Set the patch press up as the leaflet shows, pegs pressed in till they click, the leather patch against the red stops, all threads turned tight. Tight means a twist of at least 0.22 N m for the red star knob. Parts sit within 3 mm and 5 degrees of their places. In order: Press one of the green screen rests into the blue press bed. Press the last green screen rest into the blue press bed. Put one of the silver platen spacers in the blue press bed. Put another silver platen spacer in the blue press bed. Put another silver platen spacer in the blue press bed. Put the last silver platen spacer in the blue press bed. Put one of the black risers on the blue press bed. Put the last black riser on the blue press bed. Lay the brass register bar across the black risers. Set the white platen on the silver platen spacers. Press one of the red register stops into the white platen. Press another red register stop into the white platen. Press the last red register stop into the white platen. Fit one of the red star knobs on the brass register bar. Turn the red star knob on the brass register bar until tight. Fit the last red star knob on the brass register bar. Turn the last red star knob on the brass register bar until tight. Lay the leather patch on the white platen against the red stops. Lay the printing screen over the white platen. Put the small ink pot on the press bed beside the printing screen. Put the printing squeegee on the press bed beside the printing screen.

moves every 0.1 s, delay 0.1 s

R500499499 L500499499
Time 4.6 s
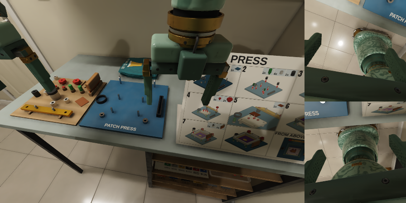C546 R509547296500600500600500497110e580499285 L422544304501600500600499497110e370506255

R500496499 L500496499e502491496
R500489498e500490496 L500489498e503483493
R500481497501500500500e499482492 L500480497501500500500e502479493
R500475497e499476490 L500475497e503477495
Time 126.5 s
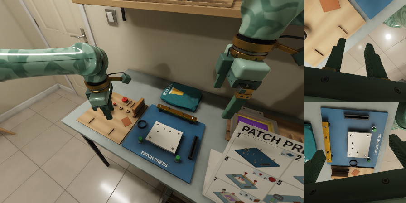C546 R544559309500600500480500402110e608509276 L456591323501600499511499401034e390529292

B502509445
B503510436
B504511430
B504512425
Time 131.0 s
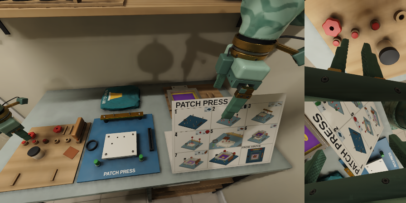C546 R544559309500600500480500402110e608509276 L361621316501600500585499447024e359542247

L501524501
L500519501e502501507
L500513500
L500507500
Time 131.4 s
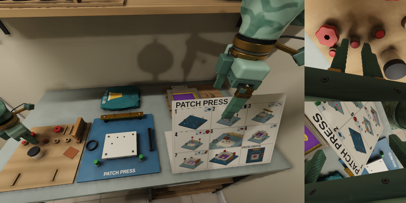C546 R544559309500600500480500402110e608509276 L361630317501600501585499447024e360543250

L500504499
hold
hold
L501499500500500500476
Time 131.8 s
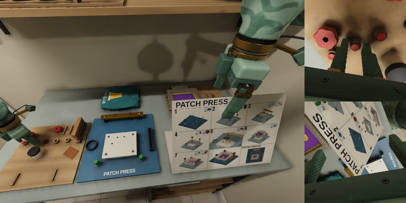C546 R544559309500600500480500402110e608509276 L361631316501600501585499447024e360544251

hold
L500500499500500500500
hold
L500499500
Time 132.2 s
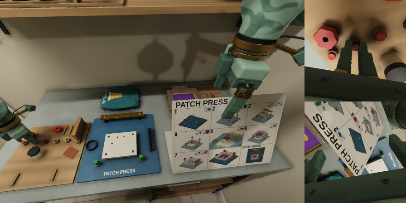C546 R544559309500600500480500402110e608509276 L361631316501600501585500448012e360544251

L501494500
L501486500
L500472499
L503461499
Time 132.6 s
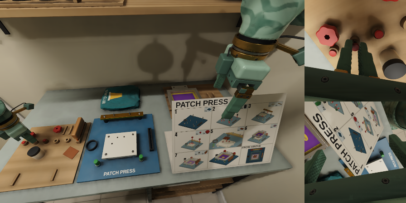C546 R544559309500600500480500402110e608509276 L361624316501600501585500447012e359542248

L519462499
L536469498
L548479498
L554489497
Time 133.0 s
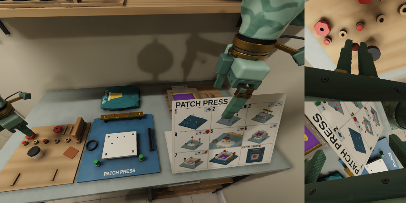C546 R544559309500600500480500402110e608509276 L374611316501600501585500447012e358540246

L556495497
L556498497
L557500497e507496524
L557500497
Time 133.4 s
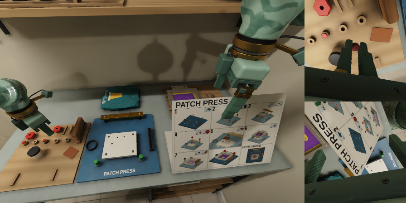C546 R544559309500600500480500402110e608509276 L398610314500600500585500447012e361540253

L556499497
L556500496500500499500
L557500497
L556501497
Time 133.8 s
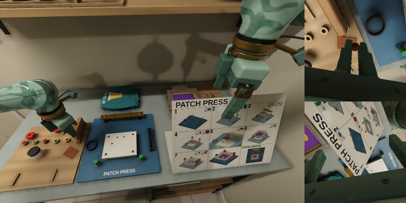C546 R544559309500600500480500402110e608509276 L422610312500600500585500448012e367539267

L556502497
L554504497
L549508497e531500535
L541512497
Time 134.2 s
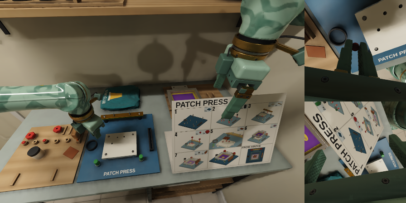C546 R544559309500600500480500402110e608509276 L445612311500600499585500447012e380539284

L527514498
L514516499
L505510499
L501503499
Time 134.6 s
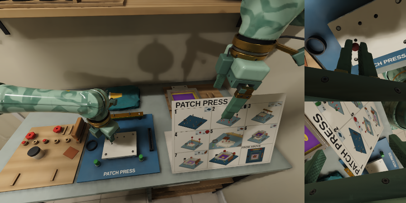C546 R544559309500600500480500402110e608509276 L453618310501600499585499447012e386542290

hold
hold
L499501500
L499503499
L499505498
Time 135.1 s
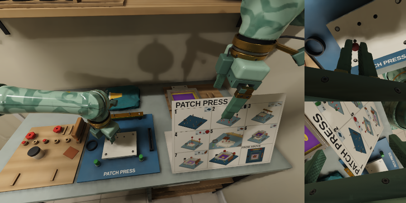C546 R544559309500600500480500402110e608509276 L453618310501600500585499448012e386542290

L500505498
L500505498
L500505499
L499505499
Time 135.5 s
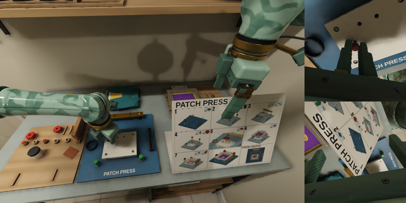C546 R544559309500600500480500402110e608509276 L453621310501600500585499447012e386544290

L499505499
L500505499
L500504500
L500504500
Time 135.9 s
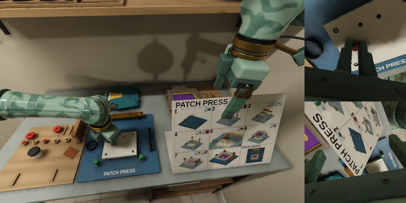C546 R544559309500600500480500402110e608509276 L453623309501600500585499448012e386545289

L500505499
L500505499
L500505500
L500507500
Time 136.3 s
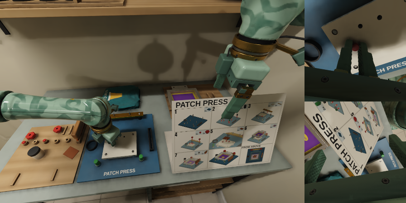C546 R544559309500600500480500402110e608509276 L453625310501600500585499448012e386546290

L500509499
L500511499
hold
hold
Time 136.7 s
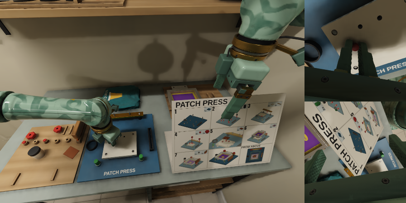C545 R544559309500600500480500402110e608509277 L453625310501600500585500447012e387547290

L500508499
L500506499
L500503499
L500501499
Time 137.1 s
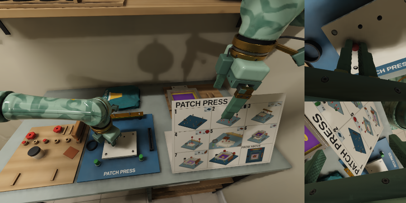C546 R544559309500600500480500402110e608509276 L453625310501600500585499448012e387546290

L500499499
hold
L500498500
hold
hold
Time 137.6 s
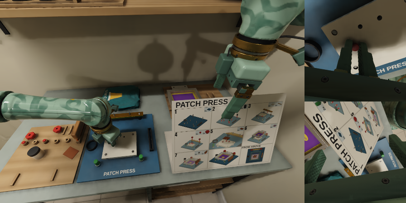C546 R544559309500600500480500402110e608509276 L453625310501600500585499448012e386546290

hold
L500499499500500500510
L500499499500500500506
hold
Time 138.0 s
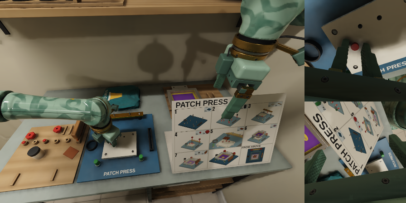C546 R544559309500600500480500402110e608509276 L453624310501600500585499447019e386546290

hold
L500498500
L500493500
L497486500
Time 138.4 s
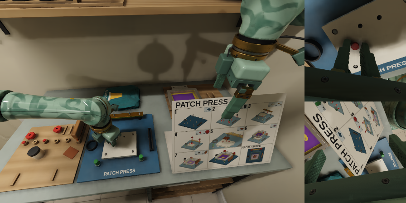C546 R544559309500600500480500402110e608509276 L453623310501600500585499447018e386545289

L489479500
L477477501
L462484503
L452492504500500500506
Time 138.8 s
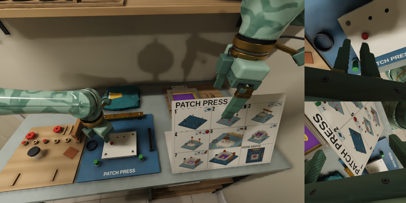C546 R544559309500600500480500402110e608509276 L443615311501600500585499447018e378540282

L448497504
L448499504
L449499504
L449499504
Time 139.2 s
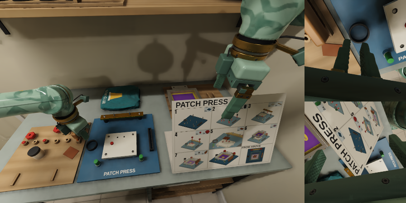C546 R544559309500600500480500402110e608509276 L421614313502600500585499447018e367541267

L448500504
L448501503
L448500504
L449501504
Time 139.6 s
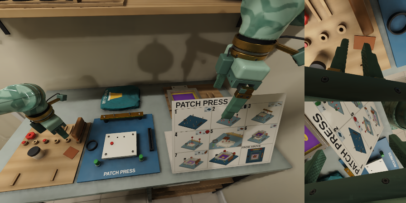C546 R544559309500600500480500402110e608509276 L398614315502600500585499447024e361541254

L449503504
L452506504
L458509503
L467513502
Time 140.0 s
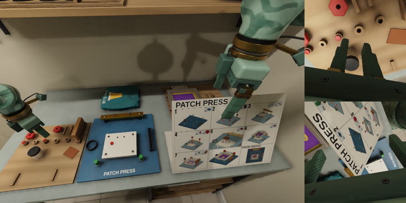C546 R544559309500600500480500402110e608509276 L378617317502600501585499447024e359542249

L480515501
L491513500
L498507500
hold
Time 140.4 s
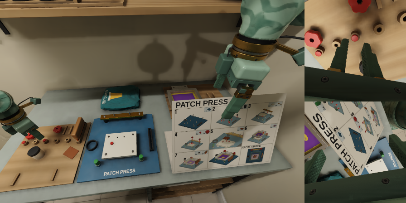C546 R544559309500600500480500402110e608509276 L372622318502600501585499448024e360543249

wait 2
L500499500
hold
L500499501
hold
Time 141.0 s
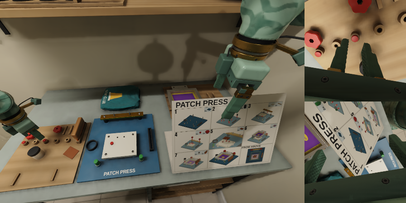C546 R544559309500600500480500402110e608509276 L372622318501600501585499448024e360543250

hold
hold
L500509499
L500517498
L500518498
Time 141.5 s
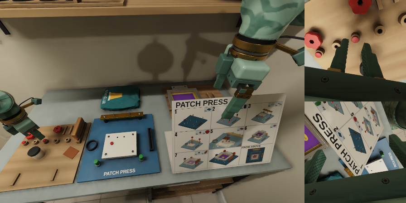C546 R544559309500600500480500402110e608509276 L372625318501600501585499447024e360544251

L500514499e502500507
L500509500
L500505500
L500503499
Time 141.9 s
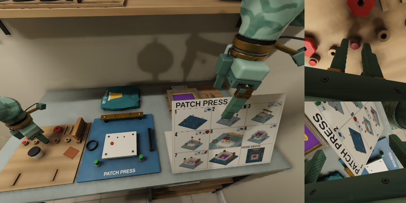C546 R544559309500600500480500402110e608509276 L372631318501600501585499448024e361544252

hold
hold
L500500500500500500476
hold
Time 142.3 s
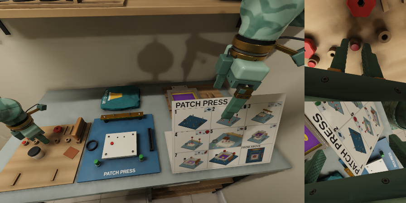C546 R544559309500600500480500402110e608509276 L372631318501600501585499448022e361544253

hold
hold
L500499499
L500494499
L500486500
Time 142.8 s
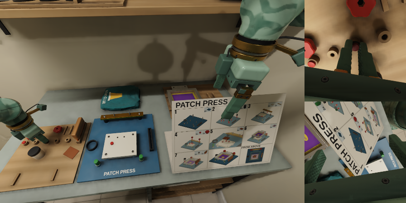C546 R544559309500600500480500402110e608509276 L372630318501600501585499447012e360544252

L501474500
L504464500
L518465500
L534472500
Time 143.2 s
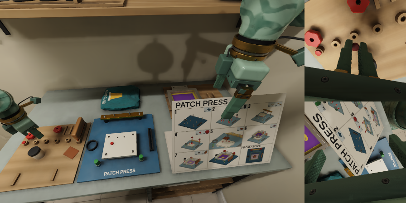C546 R544559309500600500480500402110e608509276 L375617318501600501585500448012e359541249

L546482501
L550490501
L551495500
L552498500
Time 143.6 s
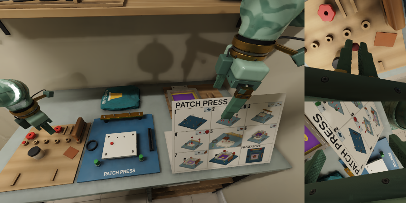C546 R544559309500600500480500402110e608509276 L396612318501600501585500447012e361541255

L552500500e511495528
L552500500e514495531
L551499500
L551499500
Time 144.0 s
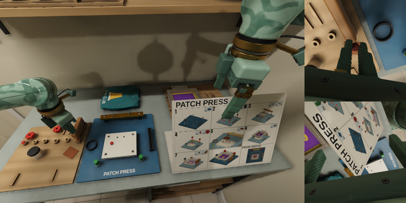C546 R544559309500600500480500402110e608509276 L418611317500600500585500447012e367539268

L552500500
L552501500
L551502500
L549504500
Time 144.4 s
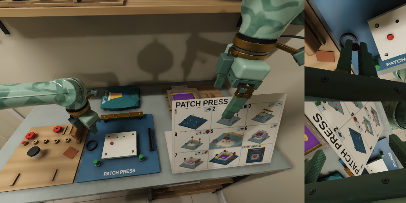C546 R544559309500600500480500402110e608509276 L440612317500600500585500447012e379539283

L543508499
L536512499
L523514500
L512514500
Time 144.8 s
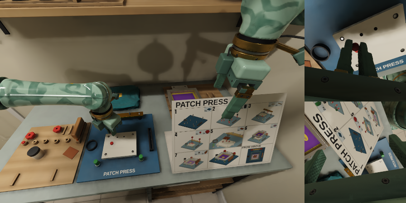C546 R544559309500600500480500402110e608509276 L456617317500600499585500447012e390541293

L504509499
hold
hold
L500500500
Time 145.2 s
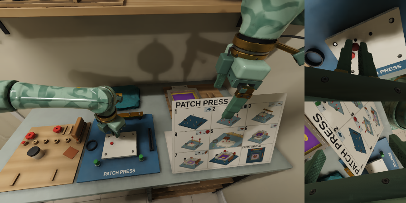C546 R544559309500600500480500402110e608509276 L457619317501600500585499447012e391543293

hold
L500502500
L500504500
L501505500
L501505501
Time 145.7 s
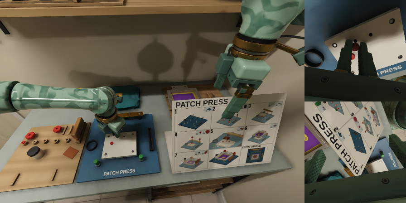C546 R544559309500600500480500402110e608509276 L457620317501600500585499447012e391544293

L500505500
L500505499
L500505499
L500505500
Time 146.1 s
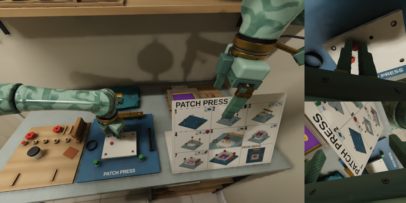C546 R544559309500600500480500402110e608509276 L457623317501600500585499447012e392545294

L500505500
L500505500
L500506499
L500508499
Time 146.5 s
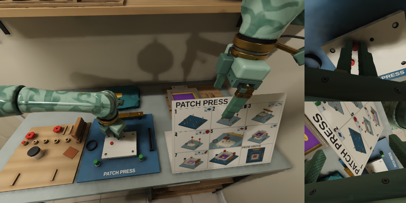C546 R544559309500600500480500402110e608509276 L457624317501600500585499447012e392546294

L500510499499500500500
L500511499
hold
L500509500
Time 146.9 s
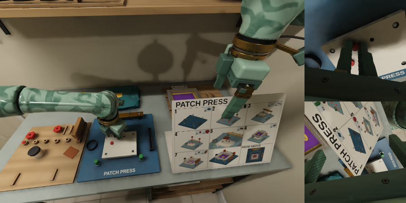C545 R544559309500600500480500402110e608509277 L457625318501600500585499447012e392547294

L500506500
L500504500
L500502500
L500499500
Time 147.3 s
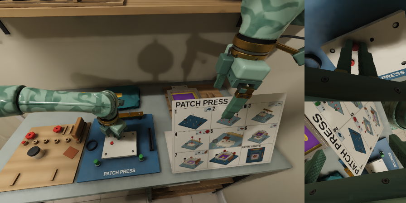C546 R544559309500600500480500402110e608509276 L457624317501600499585499447012e392546294

hold
L500498500
hold
hold
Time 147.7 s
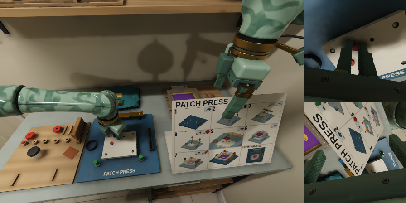C546 R544559309500600500480500402110e608509276 L457624317501600499585499448012e392546294

hold
L500499500500500500510
L500499500500500500506
hold
hold
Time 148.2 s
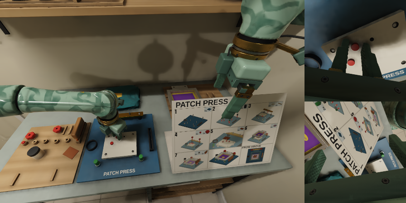C546 R544559309500600500480500402110e608509276 L457624317501600499585499448018e392546294

L500497499
L500492499
L495484499
L487475499
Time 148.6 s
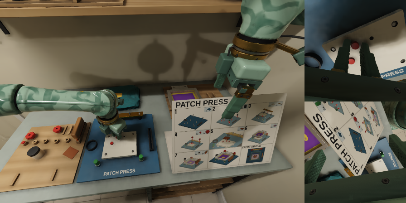C546 R544559309500600500480500402110e608509276 L457622317501600499585499447018e391544293

L473475499
L458484498
L448493498500500500506
L444497498
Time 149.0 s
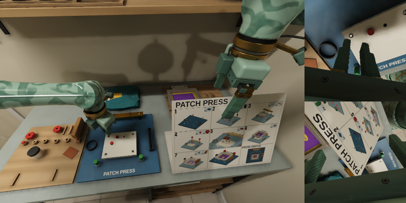C546 R544559309500600500480500402110e608509276 L443613317501600500585499447022e378540282

L444498498
L445499497
L445500497
L445500498
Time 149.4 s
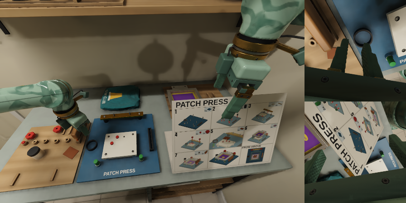C546 R544559309500600500480500402110e608509276 L419613316502600500585498447024e366540265

L444500498
L444500498
L445500497
L446500498500499501500
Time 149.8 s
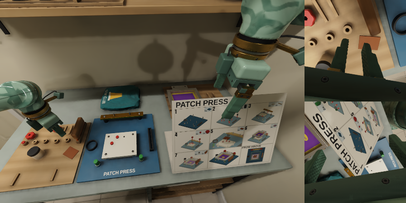C546 R544559309500600500480500402110e608509276 L395613316502600500585498447024e360541252

L445500498
L445501497
L446503497
L448506498
